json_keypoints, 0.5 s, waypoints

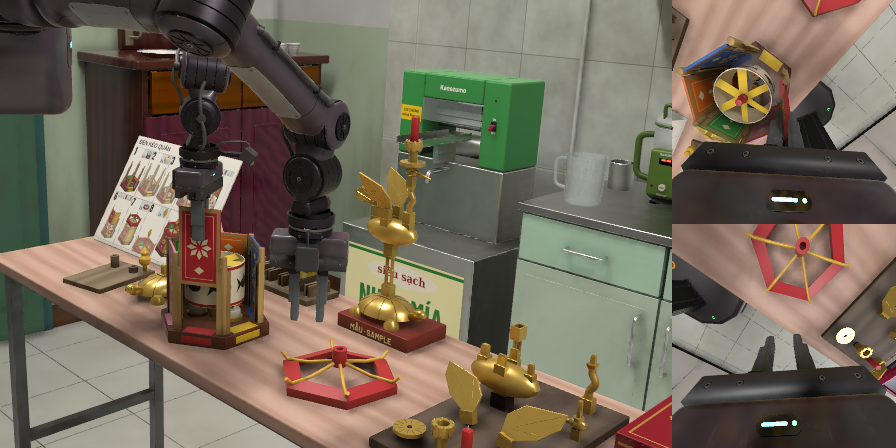R 460 -281 931, 0 1 -100, 93 -37 0, 26. L 347 25 970, 0 0 -100, -49 -87 0, 4. Base. Camera 129 -1418 1392, 30 92 -26, 95 -30 4
{"right": {"points": [459.9, -281.8, 1051.3, 438.5, -272.7, 931.4, 481.5, -289.6, 931.3]}, "left": {"points": [346.4, 25.0, 1090.3, 340.8, 14.4, 970.3, 352.4, 35.1, 970.3]}, "base": [0.0, 0.0, 0.000]}

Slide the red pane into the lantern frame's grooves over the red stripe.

{"right": {"points": [459.4, -280.5, 1051.1, 438.5, -272.8, 930.9, 481.5, -289.7, 931.3]}, "left": {"points": [346.0, 26.1, 1013.0, 341.5, 16.8, 893.1, 351.3, 34.2, 893.0]}}
